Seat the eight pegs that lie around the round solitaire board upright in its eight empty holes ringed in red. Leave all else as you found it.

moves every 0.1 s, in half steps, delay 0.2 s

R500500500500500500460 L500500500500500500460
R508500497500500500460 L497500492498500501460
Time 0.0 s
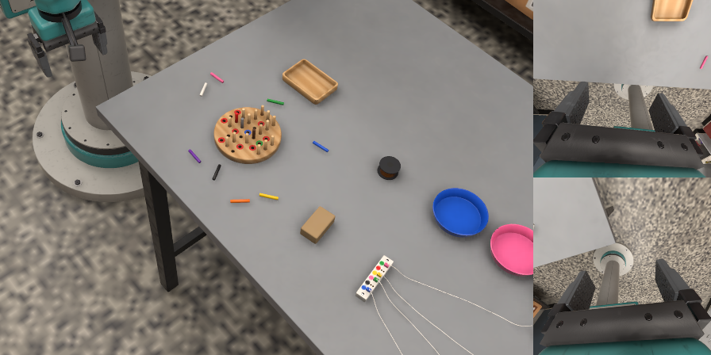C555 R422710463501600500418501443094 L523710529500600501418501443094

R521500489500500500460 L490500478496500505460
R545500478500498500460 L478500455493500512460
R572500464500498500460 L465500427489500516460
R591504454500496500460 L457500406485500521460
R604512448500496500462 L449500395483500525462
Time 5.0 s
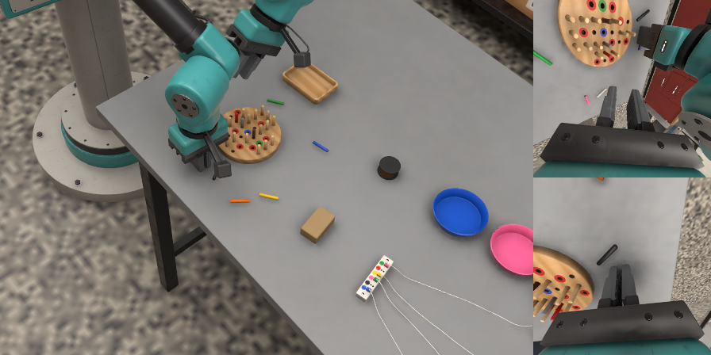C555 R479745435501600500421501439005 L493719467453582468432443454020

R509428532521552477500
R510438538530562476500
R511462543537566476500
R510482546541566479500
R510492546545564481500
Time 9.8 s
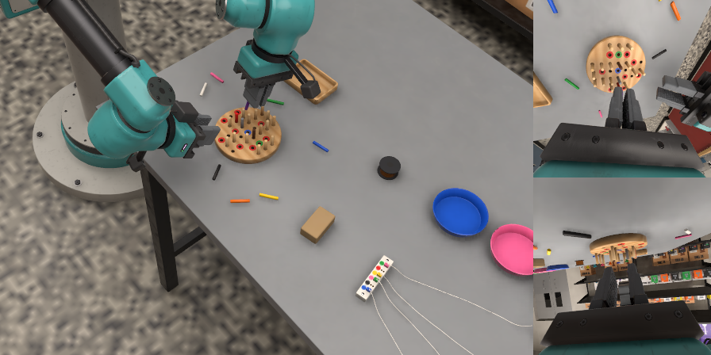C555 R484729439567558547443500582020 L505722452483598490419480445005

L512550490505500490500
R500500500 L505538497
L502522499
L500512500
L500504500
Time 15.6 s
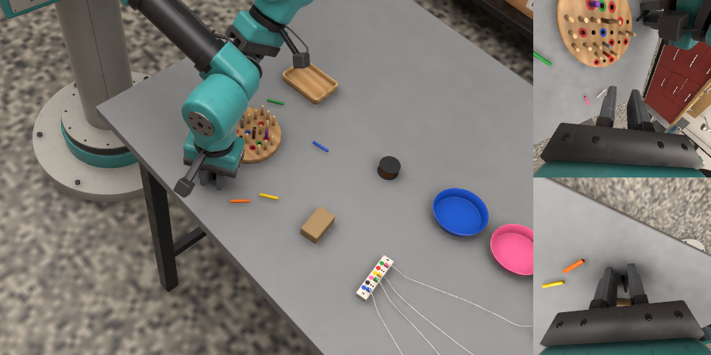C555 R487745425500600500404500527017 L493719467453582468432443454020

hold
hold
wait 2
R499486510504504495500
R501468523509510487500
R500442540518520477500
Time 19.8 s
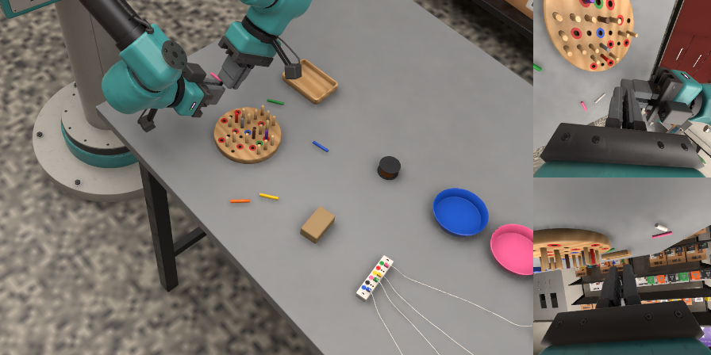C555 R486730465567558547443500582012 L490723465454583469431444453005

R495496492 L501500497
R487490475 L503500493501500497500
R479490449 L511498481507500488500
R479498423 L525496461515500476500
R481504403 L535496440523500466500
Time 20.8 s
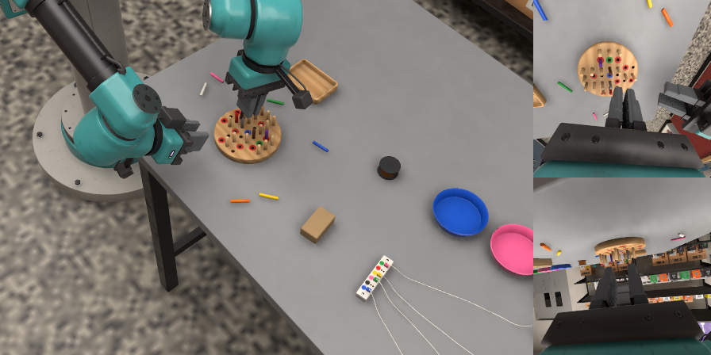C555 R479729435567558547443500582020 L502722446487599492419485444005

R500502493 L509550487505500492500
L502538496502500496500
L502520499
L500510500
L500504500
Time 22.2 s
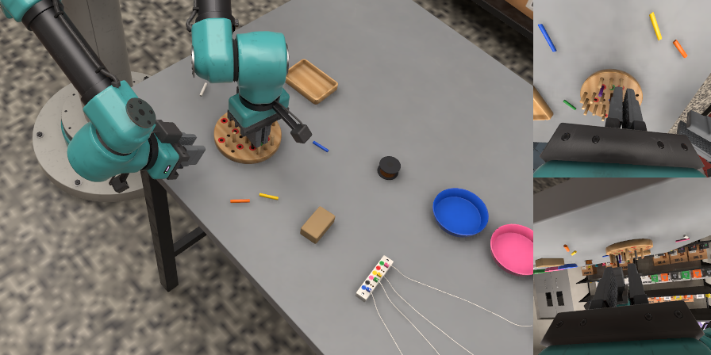C555 R478729430567558547443500582020 L505733439500600500418500443005

L500508500
L500506500
L500506500
L500506500
L500506500
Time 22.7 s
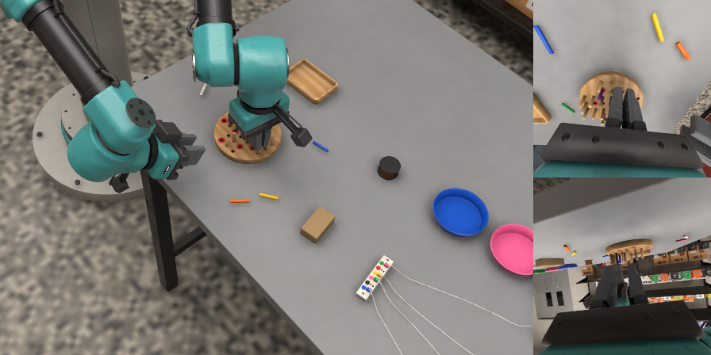C555 R478729430567558547443500582020 L505735439500600500418500443005

hold
hold
L500500500500500500515
hold
hold
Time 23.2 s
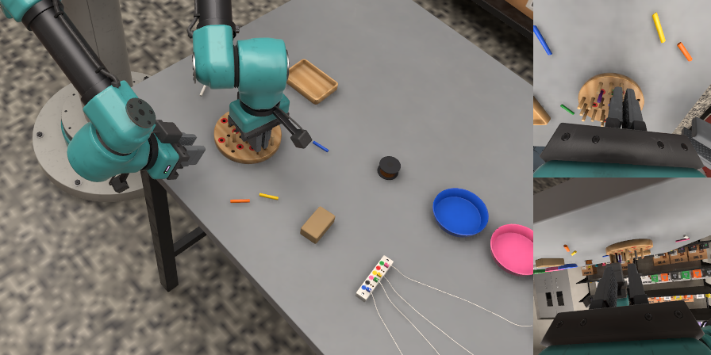C555 R478729430567558547443500582020 L505736439500600500418500443006

hold
hold
hold
R502484506493494497500 L504490514500492500500
R502468515481486493500 L513482532500482500500
R507450529464474488500 L526482559500464500500
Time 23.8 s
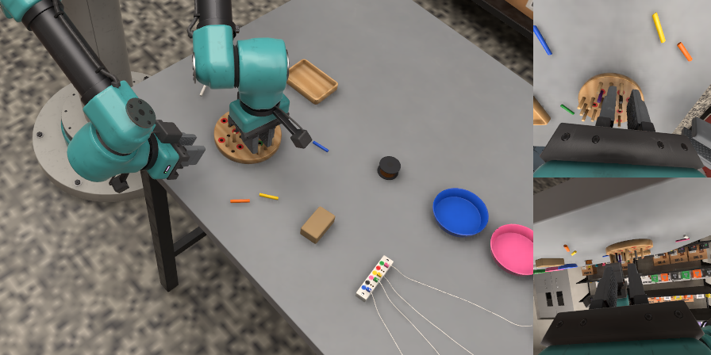C555 R478728430567558547442502581020 L505735440500600501419500442020

R507444541452462483500 L534494583500450500500
R509454551442450480500 L543498601500440500500
R510478553438444480500 L542504603501436502500
R511492555438440480500 L538520590501444502500
R509498556439436479500 L529538567500458500500
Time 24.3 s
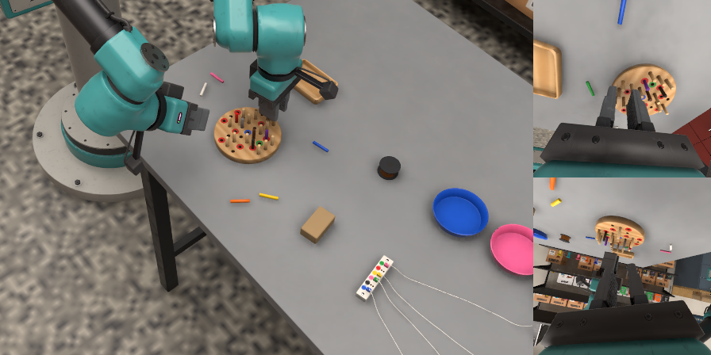C555 R480717440561567542423539550020 L514733460500600500449500414020

R508500554442434483500 L516544540500476500500
R510500553445436485500 L506536517500490500500
R509500544456446487500 L500522504
R507500533467458490500
R503498519481474496500 L500500500
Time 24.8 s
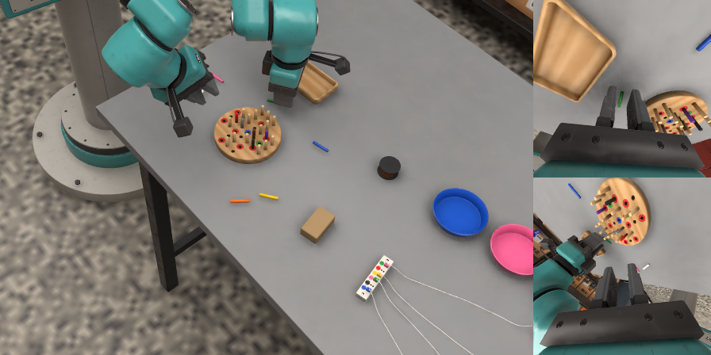C555 R483717455550579535424560474020 L519742473500600500474500403020

R501500509493490500500
R499500503497496499500
hold
hold
hold
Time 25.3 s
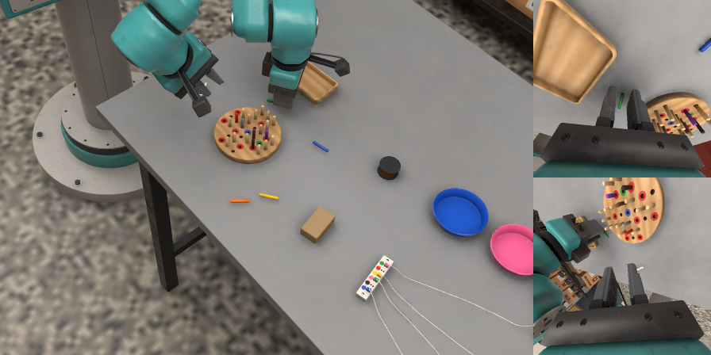C555 R483717459547582533433558454020 L519743473500600500474500403020

L500502500
L499506498
L497510499
L497512499
R501500502 L497510499
L499508498
L500506500
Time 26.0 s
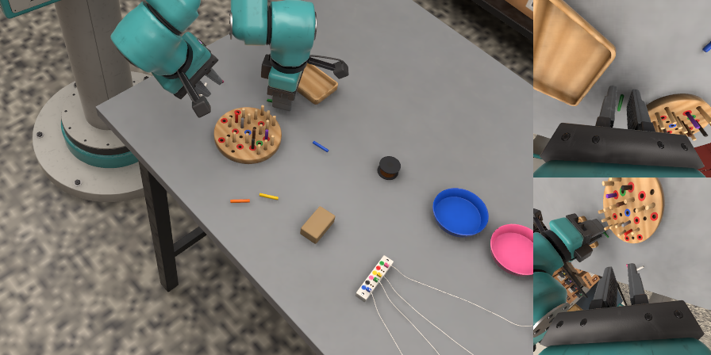C555 R483717459547582533433558454020 L518745472500600500474500403020

L500506500
L500504500
L500506500
L500506500
L500500500
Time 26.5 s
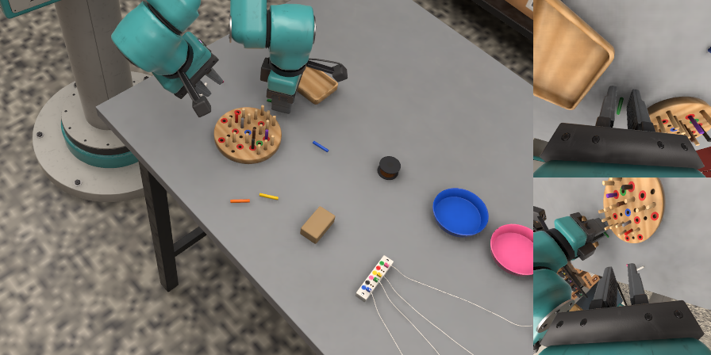C555 R483717459547582533433558454020 L518746472500600500474500403020

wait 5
L500500500500500500480
hold
hold
hold
hold
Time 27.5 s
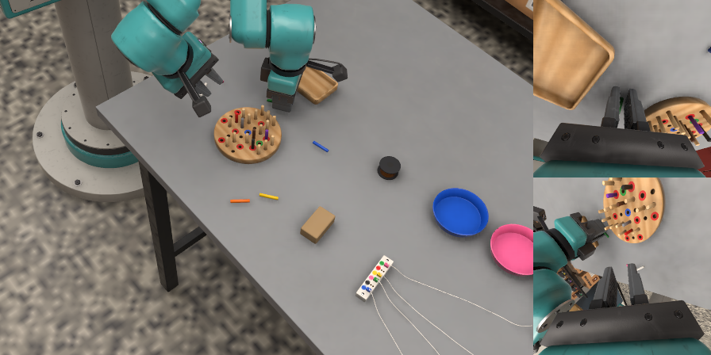C555 R483717459547582533433558454020 L518746472500600500474500403007

hold
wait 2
L494486499497496507500
L487468499491488513500
L476442496486474523500
L463428495482464535500
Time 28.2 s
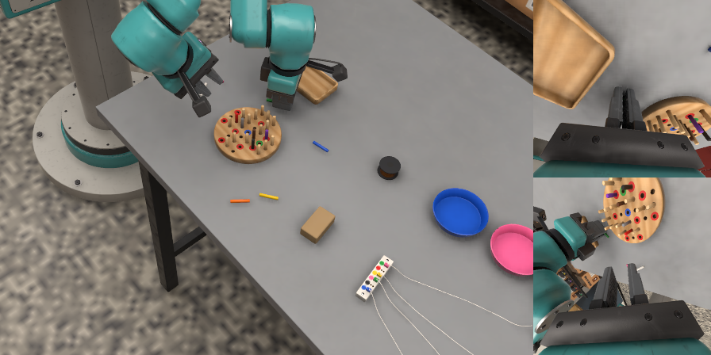C555 R483717459547582533433558454020 L518745472498600499475499403005

L456436495481458545500
L454456494481456552500
L451478493484456557500
L451492493488456560500
L454500494492460562500
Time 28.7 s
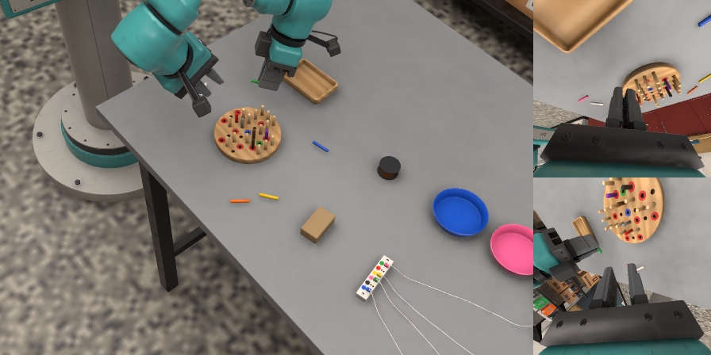C555 R483717459547582533433558454020 L508731471470593479511481402005

R501500502 L456500495495466563500
R513502509 L462500496497472554500
R524504515 L472498497498480542500
R526506519 L483500499500488526500
R522504517 L493502500500496512500
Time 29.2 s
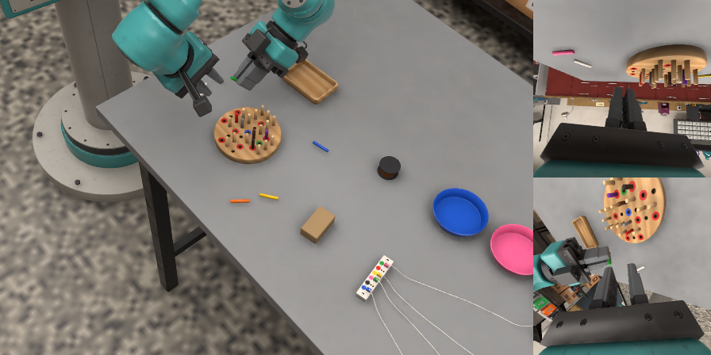C555 R485717460547582533433558454020 L495729470436563456553495415005

R516502511 L497500499
hold
R503500501
hold
hold
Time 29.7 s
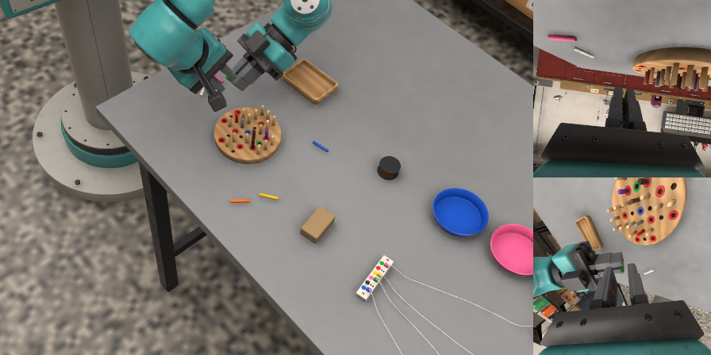C555 R489718463547582533433558454020 L493729470433558454556499417005

hold
R506512506498500504500
R514522510494500506500
R515522512496500505500
R510514508497502502500
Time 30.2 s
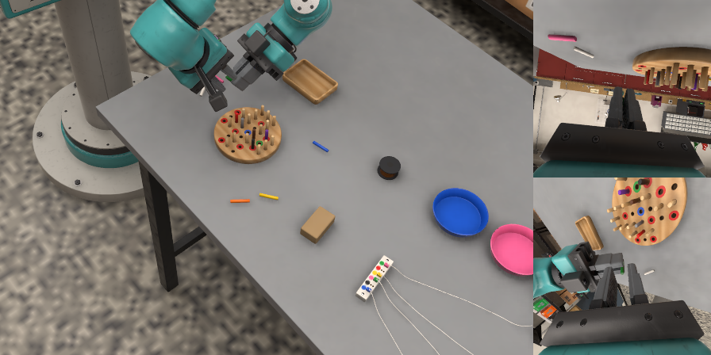C555 R490719463547582532432557453020 L493729470433558454556499417005

R505508504
hold
R500500500
R500500500500500500480
R500500500
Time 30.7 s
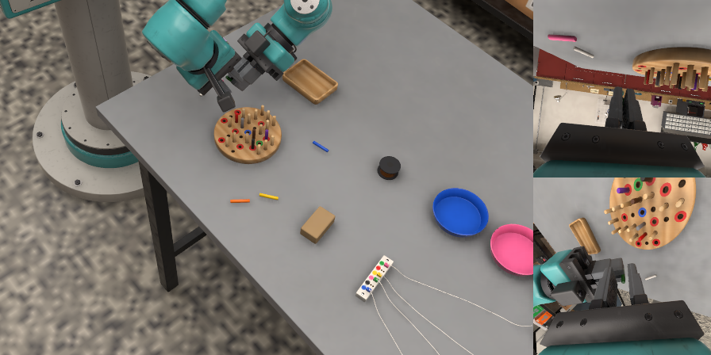C555 R492722465545584530430554452020 L493729470433558454556499417005

hold
hold
hold
hold
hold
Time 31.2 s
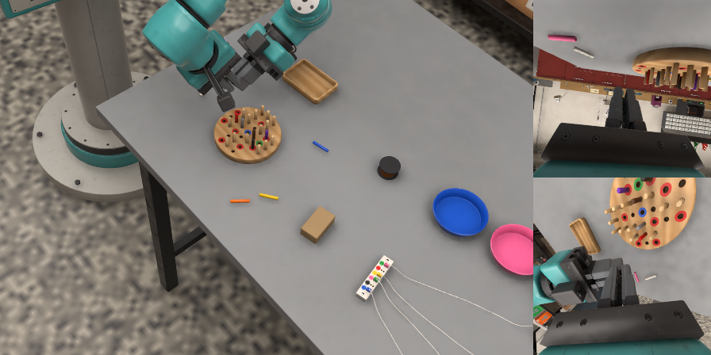C555 R492722465545584530430554452005 L493729470433558454556499417005

hold
L500500500501500502515
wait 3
R501500497499500503500 L504498502500496500500
R503500493498500504500 L513492509499492498500
R506498480493500512500 L519492511501482497500
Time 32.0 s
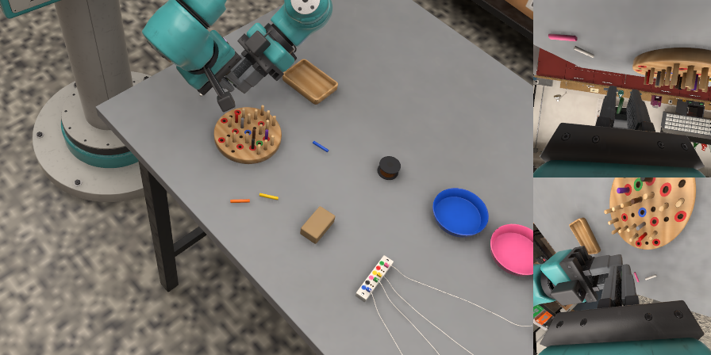C555 R492722465545584530430554452005 L493729470432557454556500417020

R511496457485500521500 L519498511503468498500
R518498436477500534500 L517506508502460499500
R524498418469500544500 L516508506500458500500
R526510415468500547500 L513508506498464501500
R521530425471500540500 L508504505498474501500
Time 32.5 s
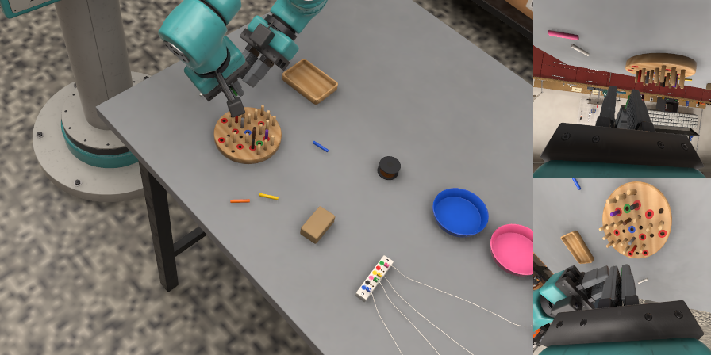C555 R494722456531593521423537448005 L497729472445559441573500432020

R514546451479500527500 L504504502498486501500
R508544476488500515500
R504534491
R500518496
R501508497
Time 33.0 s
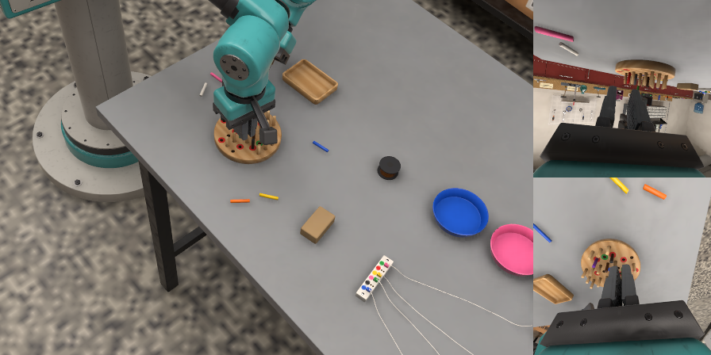C555 R499730440501600500417501444005 L499730473458557430586500448020

hold
hold
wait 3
R498504501
R498506501
R498508501
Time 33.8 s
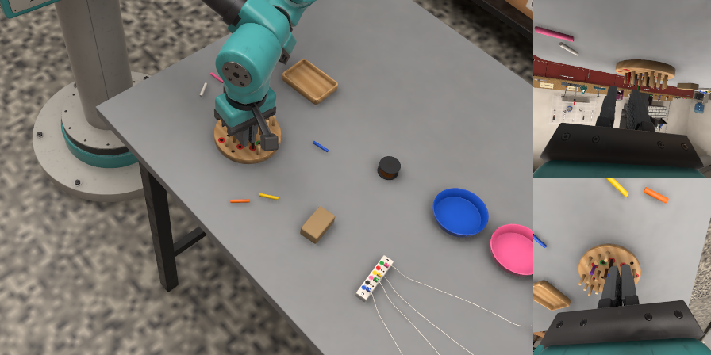C555 R499732440501600500418501443005 L499730473458557430585500448020

R500512500
R500512500
R500508500
R500506500
R500508500
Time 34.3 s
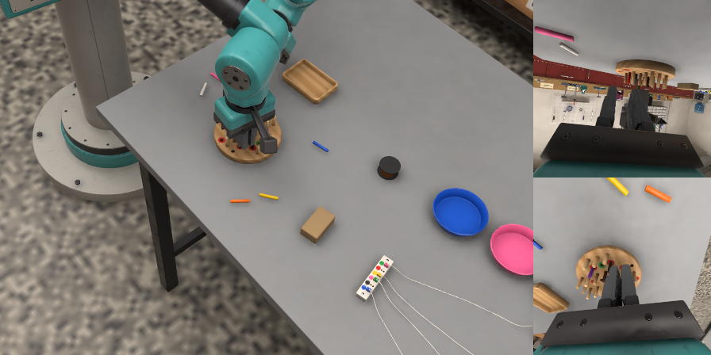C555 R499734440501600500418501443005 L499730473458557430585500448020

hold
R500502500
hold
hold
R500500500500500500515
hold
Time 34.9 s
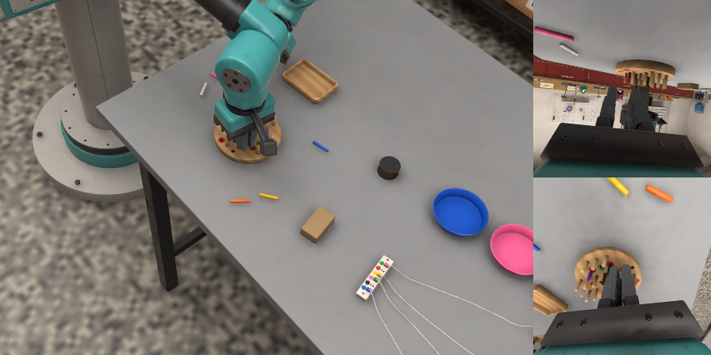C555 R499735440501600500417501444005 L499730473458557430585500448020

hold
hold
hold
hold
R500490496498510501500 L499484498498506494500
R498482489498524501500 L498468497495516484500
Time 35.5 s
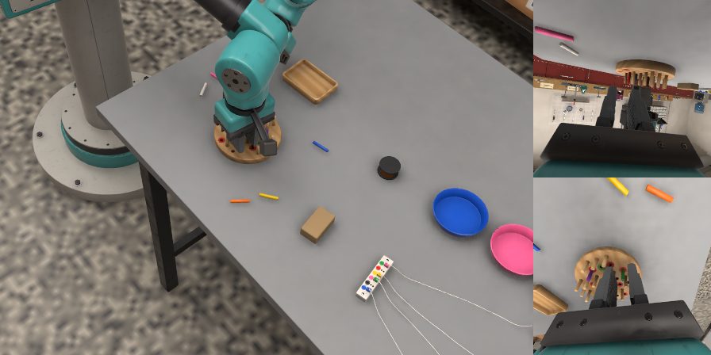C555 R499735440501600500417501444020 L499730473458557430585500448020

R496484479498546501500 L494452494491530470500
R493494471497568499500 L493448493486542456500
R492498465497582499500 L492460491484552449500
R494500461496590498500 L491482489482560445500
R493502459496592498500 L489496490483562447500
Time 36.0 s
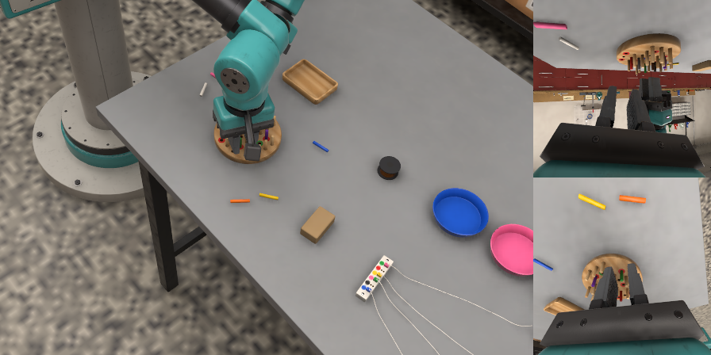C555 R498732435500600499402500481020 L498720471456563436566474429020

R490500459496592498500 L489498490482564450500
R493502459498590497500 L491502489482566452500
R493500459498594497500 L489502490481570455500
R493504459496592498500 L490500492479570459500
R491508460496590498500 L489500490478570462500
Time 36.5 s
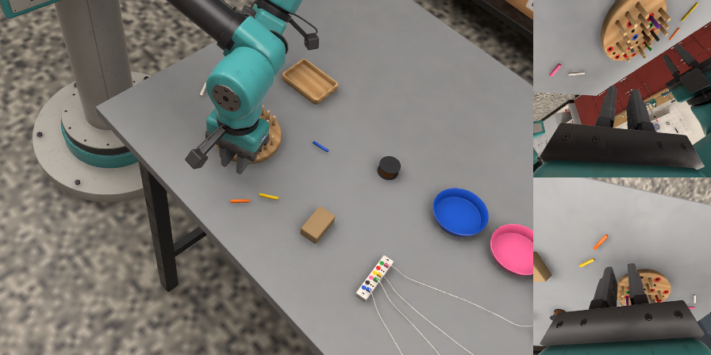C555 R496732425500600497417502556020 L496719469454574450503445416020

R493528467498580497500 L492500491482564469500
R495546470497568495500 L493500493487554475500
R496544479496546498500 L497500495490536485500
R498524489497524499500 L497500499495518492500
R501510497500510500500 L499500498498508497500
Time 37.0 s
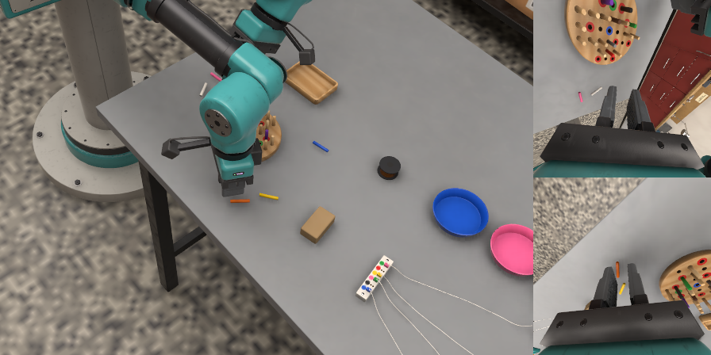C555 R495738415500600495481505598020 L494718467453581465440441446020

R501508497500506500500 L499500498499504498500
L500502500
hold
L500500500500500500500
L500500500
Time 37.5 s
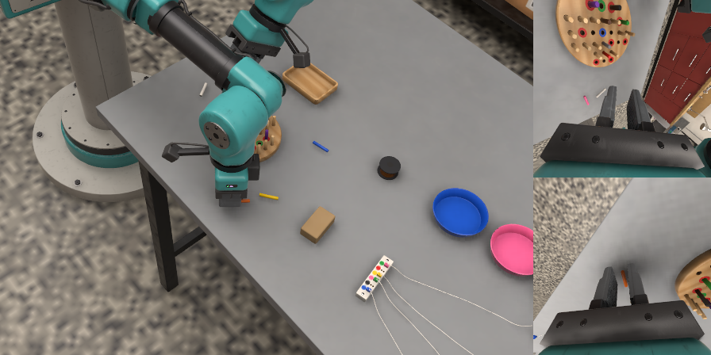C555 R494742413500600494494506600020 L493719466453582467432443454020

R500502500
R501510502
R504516502
R503516501
R502514499
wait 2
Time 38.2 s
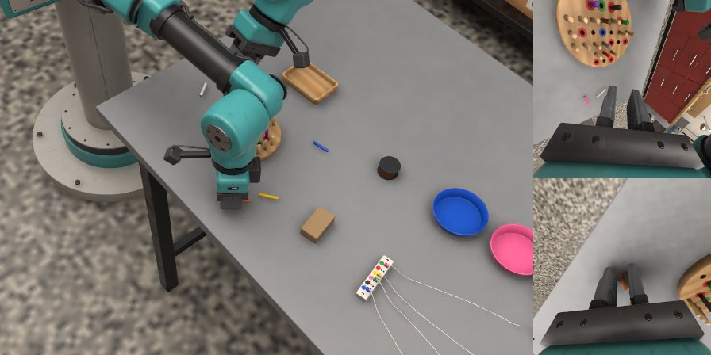C555 R495745414500600494493506600020 L493719467453582467432443454020

R501504502500500500480
hold
hold
R501502497
hold
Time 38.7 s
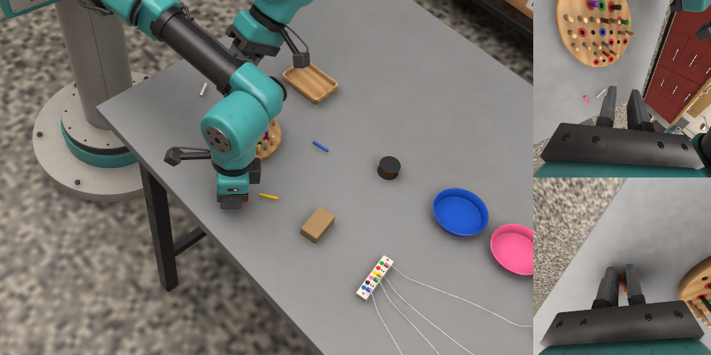C555 R495745414500600494493506600011 L493719467453582467432443454020

hold
hold
hold
R498488511504496495500
R496472527509492487500
R494452542513488480500
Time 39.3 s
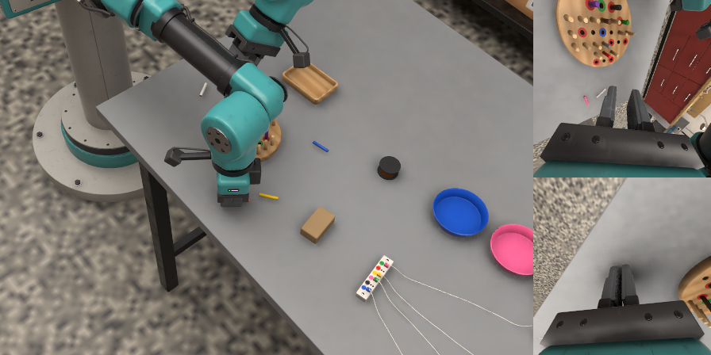C555 R495745414501600495493505600005 L493719466453582467433443454020

R491446556517484475500
R489442564519480471500
R486452582525474461500
R484466601527468449500
R480480606527468445500
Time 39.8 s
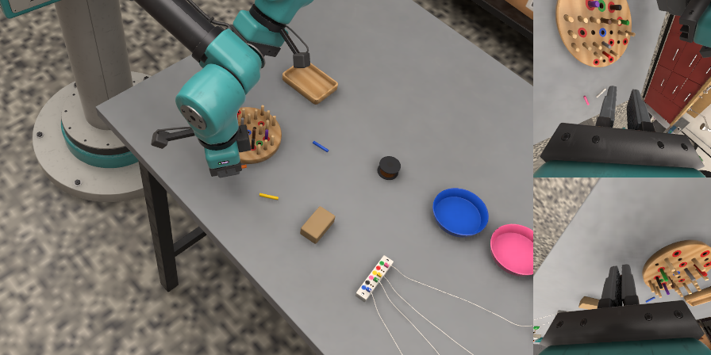C555 R493734426519598507481496598005 L493719467453582467433443454020

R481492607526470443500
R482498602521474444500
R484498593518478446500
R488498570514484458500
R494496542509490473500
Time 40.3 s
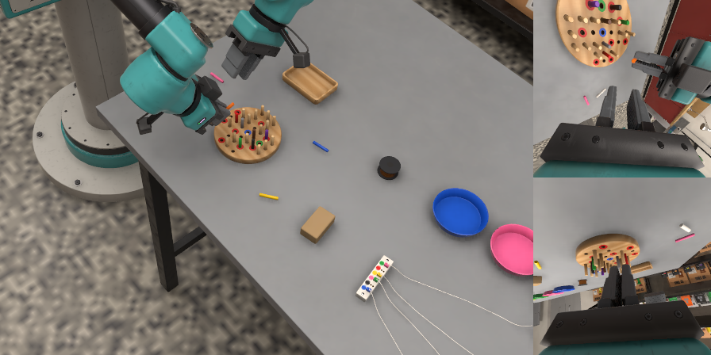C555 R487730456559571538450495586005 L493719467453582467433443454020

R497498521505494485500
R500500507502496492500
R500502504
hold
hold
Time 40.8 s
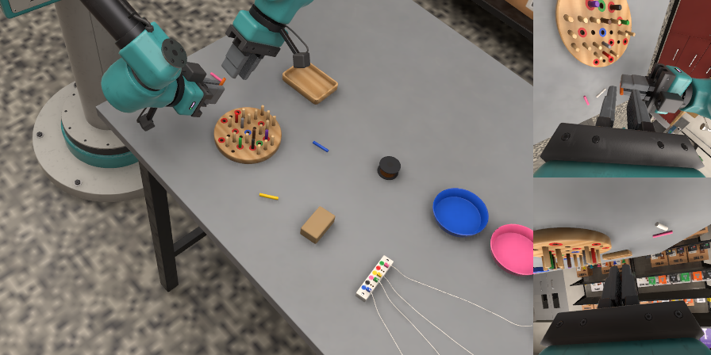C555 R486729465567558546444500583005 L493719467453582467432443454020

L500502500
L492512495502500499500
L486524493503502498500
L485524491
L490516492
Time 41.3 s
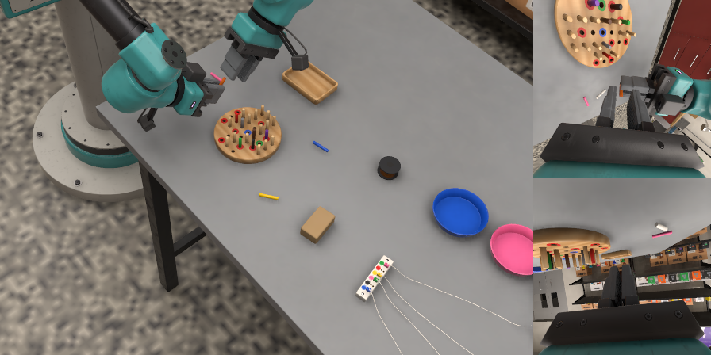C555 R486729465567558546443500582005 L492720466453582468432443453020

L495510496
hold
hold
L500498500499500498480
hold
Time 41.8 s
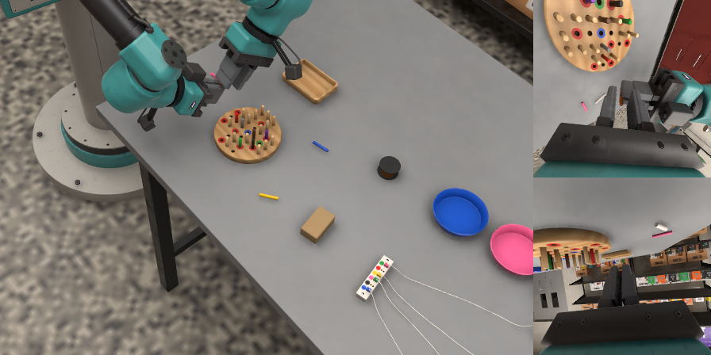C555 R486729465567558546443500582005 L490724465453583469432444453020

hold
hold
hold
hold
R500498500500500500515
hold
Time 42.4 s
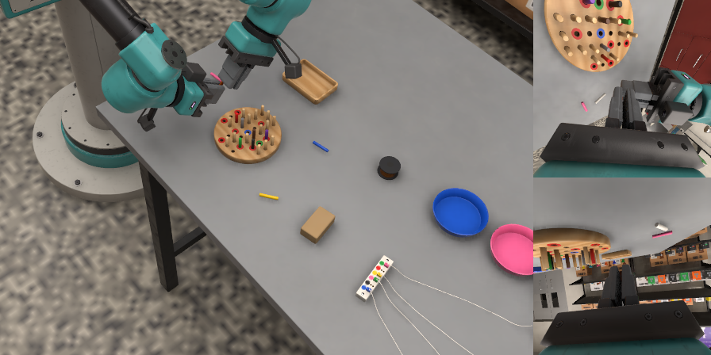C555 R486729465567558546444500583005 L490723465454583469431444454005

R500500500
hold
R495498492 L502500499502500499500
R487492475 L503500498503500498500
R485492450 L513498491508500490500
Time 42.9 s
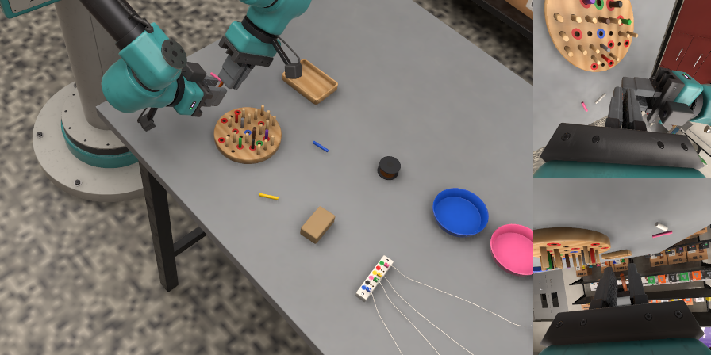C555 R486729465567558546444500583020 L490723465454583469431444454005

R489498427 L530496483515500479500
R491506423 L545496474523500466500
R494506435 L559498467530500455500
R498506456 L561500466531500452500
R499502479 L554504470527498457500
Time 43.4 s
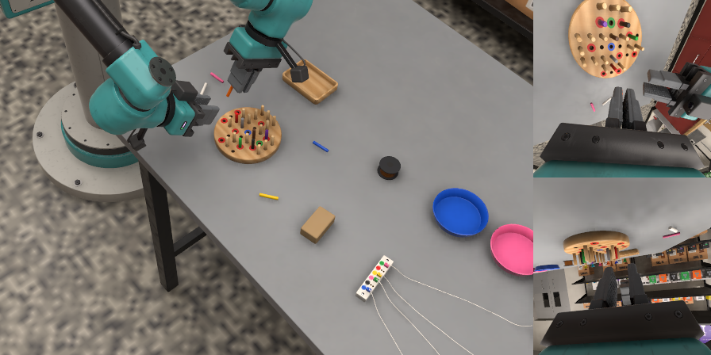C555 R483728451567558546443500582020 L497723461467592479424461448005

L540520477520498468500
L524542485511500481500
L510548494505500492500
L503536498
R500500500 L500518500
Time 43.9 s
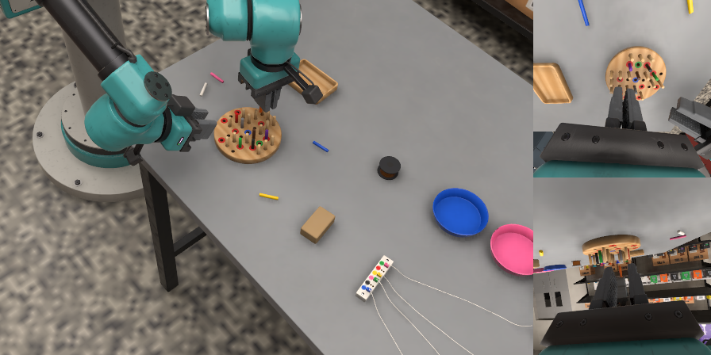C555 R482729445567558546443500582020 L509728454499600500418499443005

L500510500
hold
hold
L500500500
hold
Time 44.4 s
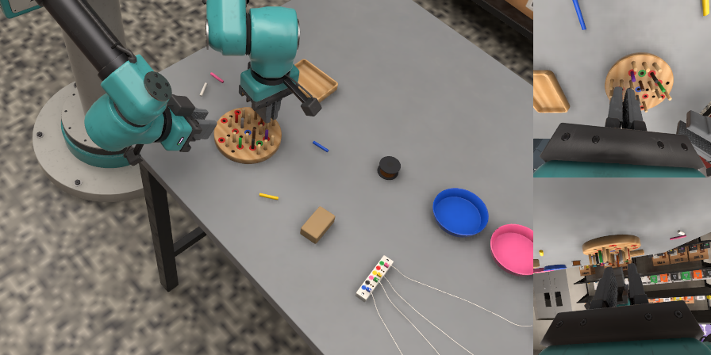C555 R482729445568558546444500583020 L509732454500600500418500443005

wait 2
L498502501
L498506501
L498508501
L501508502
L500508500
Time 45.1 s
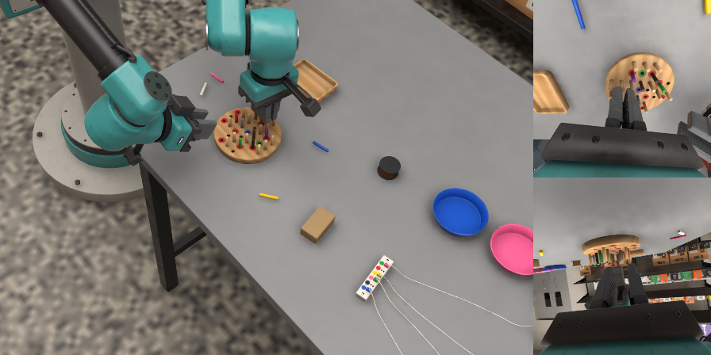C555 R482729445568558546444500583020 L509733454500600500418500443005

L500508500
L500506500
L500506500
L500506500
hold
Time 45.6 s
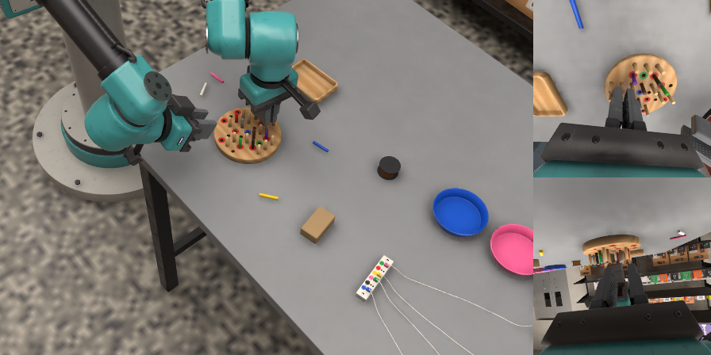C555 R482729445568558546444500583020 L509735454500600500418500443005

hold
hold
L500500500502500499515
hold
hold
hold
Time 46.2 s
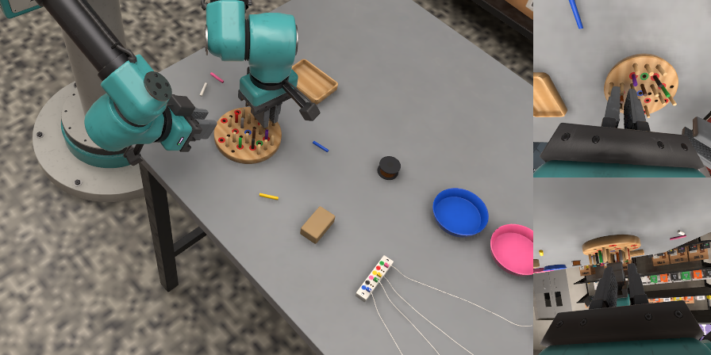C555 R482729445568558546443500583020 L509736454500600501418500443015

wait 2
R502486503493494497500 L514490496497496499500
R504468510481486493500 L533480488497492499500
R507452519465474487500 L560484478499484498500
R509448525452462483500 L582498472498478497500
R511464529449456483500 L589512469497476495500
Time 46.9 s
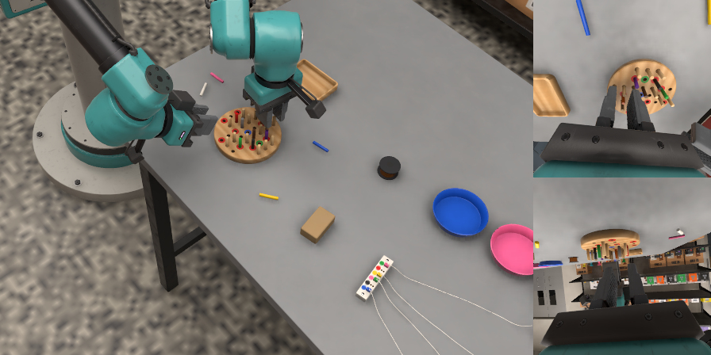C555 R483725446566560545438510578020 L514733452500600499420500440020

R509484530450454485500 L585522470495476496500
R511496529449452483500 L574534472496480498500
R513496532446446482500 L561540477496484498500
R513502535443440482500 L544542484498488497500
R514500536444436483500 L522524493
